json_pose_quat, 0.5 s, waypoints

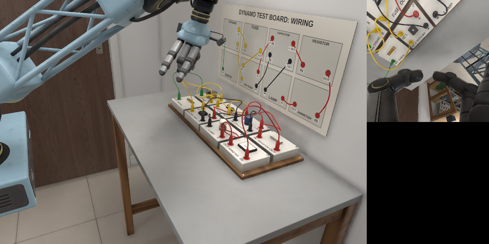R 686 183 216, -23 12 -97, -76 -64 10, 19, tips 0 -22 158, 30 125 157, 0 20 160, -30 125 157. Camera 241 -652 503, 42 79 -46, 89 -46 0
{"arm": {"position": [0.686, 0.183, 0.216], "rotation": [0.004, -0.897, 0.422, 0.130], "gripper": 0.019, "thumb": [0.000, -0.022, 0.158], "index": [0.030, 0.125, 0.157], "middle": [0.000, 0.020, 0.160], "ring": [-0.030, 0.125, 0.157]}}

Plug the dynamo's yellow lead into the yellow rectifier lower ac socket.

{"arm": {"position": [0.554, 0.182, 0.224], "rotation": [0.002, -0.863, 0.504, 0.025], "thumb": [0.000, -0.023, 0.158], "ring": [-0.030, 0.124, 0.157]}}
